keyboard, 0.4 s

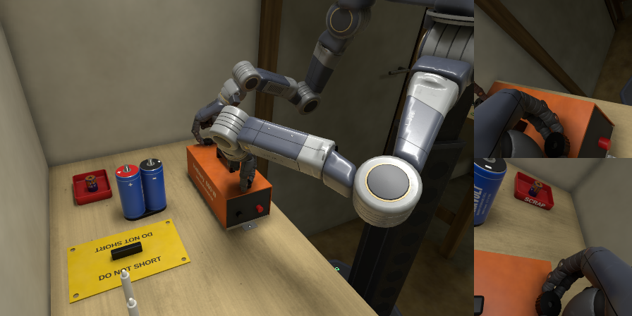R -80 483 915, 0 100 0, -100 0 5, 24, tips 14 27 124, 24 65 125, 6 66 126, -10 43 57, -22 42 52. L 35 484 686, 0 100 0, -23 0 -97, 23, tips 15 -28 124, 24 -66 125, 6 -67 125, -10 -42 56, -22 -42 51. Base. Camera 611, 1 51 86, 100 -3 0

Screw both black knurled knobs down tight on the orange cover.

R> r1 e26 x14 thumb -1 -12 6 index 1 5 2 middle 1 6 3 little 0 0 -1 L> a1 r1 e26 x15 thumb 0 5 3 index 0 -2 1 middle 0 -2 1
